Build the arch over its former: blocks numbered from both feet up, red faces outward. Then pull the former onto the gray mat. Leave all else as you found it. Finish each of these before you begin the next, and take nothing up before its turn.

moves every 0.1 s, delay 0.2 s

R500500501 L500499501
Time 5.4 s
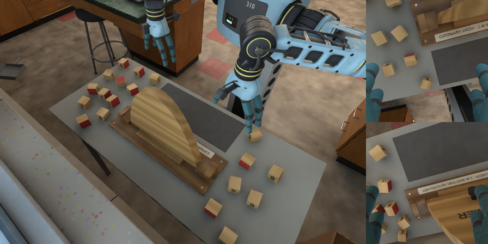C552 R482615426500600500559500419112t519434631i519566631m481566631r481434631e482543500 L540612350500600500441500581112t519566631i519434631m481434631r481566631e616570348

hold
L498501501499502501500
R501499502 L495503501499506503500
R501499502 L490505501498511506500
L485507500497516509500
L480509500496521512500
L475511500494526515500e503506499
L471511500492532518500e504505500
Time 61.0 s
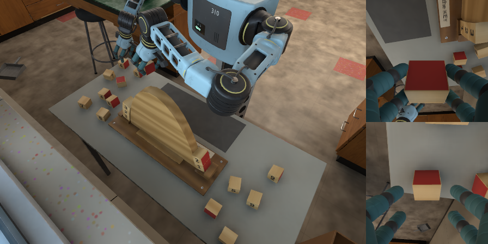C552 R424668500469594516454500411055t518465631i519536631m481536631r481464631e469591557 L473622416477593529424501435040t518528630i519472631m481472631r481528631e536589343

L561485451497497496500e566493476
L562492451497497496500e573496481
L563497451497497495500
L563499451497497495500
L562502450496497495500
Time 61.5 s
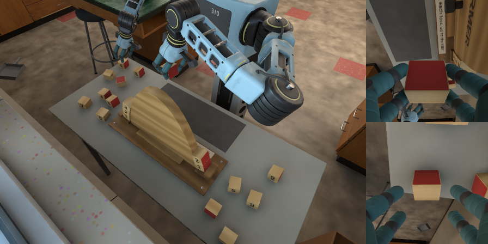C552 R424668500469594516454500411055t518465631i519536631m481536631r481464631e469591557 L497614396479595524428501431040t518528630i519472631m481472631r481528631e565586334

L560504449496496496500
L553511446496496496500
R501499500 L543520442496496495500
L527532440496496495500
L510541440496496495500
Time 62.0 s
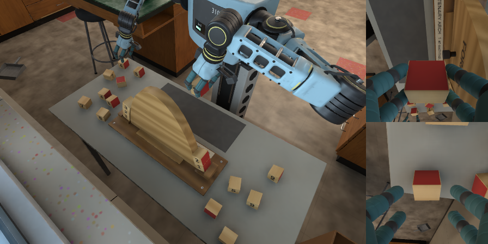C552 R424668500469594516454500411055t518465631i519536631m481536631r481464631e469591557 L520616374482597518432501427040t518528630i519472631m481472631r481528631e601585340

L496548443496496496500
L487552447495496497500
L483552457495496498500
L483551471
L486544485
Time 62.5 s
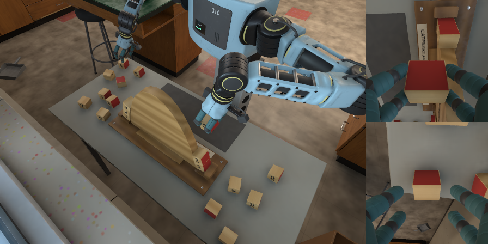C552 R424668500469594516454500411055t518465631i519536631m481536631r481464631e469591557 L522634351487598513436502423040t518528630i519472631m481472631r481528631e604588341

L489536496498499500500
L493524502
hold
hold
hold
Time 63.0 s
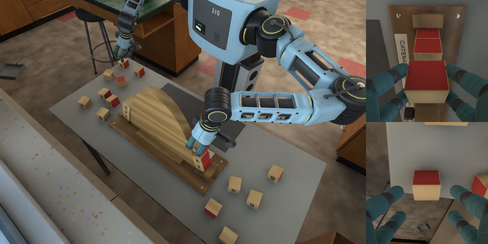C552 R424668500469594516454500411055t518465631i519536631m481536631r481464631e469591557 L516650345488599511437501422040t518528630i519472631m481472631r481528631e600592339

L501500500
hold
R500501501 L501501500
R499505502 L500506501
R497511503 L499511501499501500500
R494518504 L499514501
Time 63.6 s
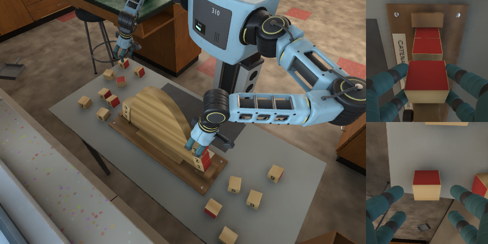C552 R424668500469594516454500411055t518465631i519536631m481536631r481464631e469591557 L516651346487599510438500422040t518528630i519472631m481472631r481528631e599592339

R492524505 L500513501
R492527506 L501509501
R493526505 L501505501t500494499i500510498m500510498r500490498
R496522504 Lt500498500i500504500m500504500r500497500
R498516502t500506500i500494500m500494500r500506500 L501501500t500501500i500499500m500499500r500501500
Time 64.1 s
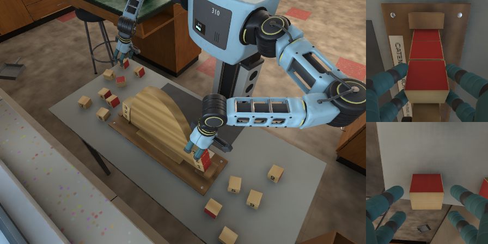C552 R421677502469594516453500411055t518465631i519536631m481536631r481464631e465591554 L516656346487599510437499422040t518528630i519472631m481472631r481528631e599593339

R500510500t500512500i500488500m500488500r500512500 Lt500503500i500497500m500497500r500503500
R501505500t500512500i500488500m500488500r500512500 Lt500505500i500495500m500495500r500505500
R501502500t500512500i500488500m500488500r500512500 Lt500514500i500486500m500486500r500513500
Rt500502499i500496499m500497499r500503499 Lt500511500i500489500m500488500r500511500
Rt500505499i500491498m500491498r500508498 Lm500492500
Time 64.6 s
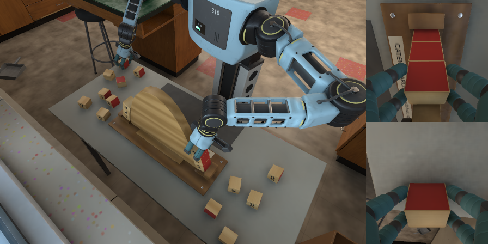C552 R420683502469594516454500411041t518472631i519529632m481529632r481471632e463591553 L516656346487599509437499422048t518532631i519468631m481468631r481532631e599593339

Rt500508497i500485495m500486495r500513496 Lt500502500
Rm500485496 Li500499500m500499500
Rm500486496
Rt500509498
Ri500486497
hold
L500499502
hold
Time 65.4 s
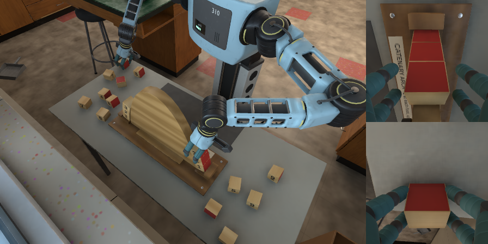C552 R420683502469594516454500411040t518472631i519528631m481528631r481472631e462591553 L516656346487599509437499422068t518542631i519458631m481458631r481542631e599593339

hold
L501500500
L501500500
hold
R501495501 L501497500
R501486501 L502494500
R501471499499501500500 L502488500
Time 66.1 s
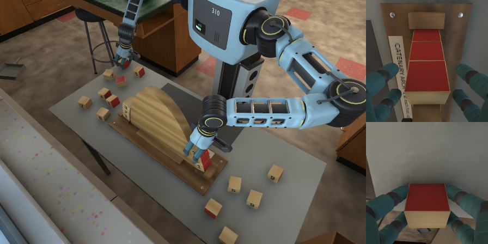C552 R420683502469594516454500411040t518472631i519528631m481528631r481472631e463591553 L516656346487599509437499422068t518542631i519458631m481458631r481542631e599593339

R501456497499503500500 L503482499
R504451489496511501500 L505476498
R508456476492522502500 L508471497501500500500
R511465463489533502500 L514470497502499501500
R513474455487539502500 L522472497503498503500
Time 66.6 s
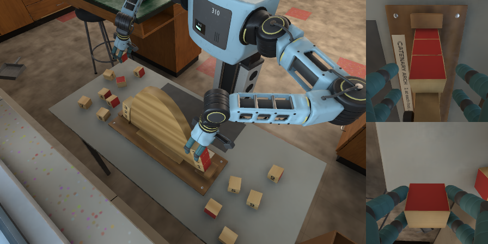C552 R421667499470594515444496417040t518472631i519528631m481528631r481472631e467590556 L517648345487599509437499422068t518542631i519458631m481458631r481542631e601591339

R514480452486542502500 L531482497504496505500
R515483452486543502500 L537495497505495507500e544480529
R515483452486544502500 L537508498506494507500e541483531
R515484452487544502500 L532518498506494507500e532488528
R514484452487544502500 L525522498505495506500
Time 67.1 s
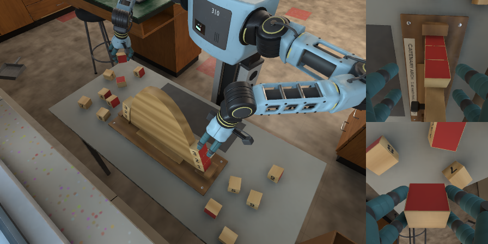C552 R427658479476596513408482465040t518472631i519528631m481528631r481472631e454589546 L529643344479597514441499419068t518542631i519458631m481458631r481542631e615583348

R513484452488544501500 L520521499504496504500
R514484452488544501500 L516517499503497503500
R514484453489544500500e477492458 L512512500502498502500
R515484453489544500500e480491458 L508507500
R515484453489544500500 Le502499502
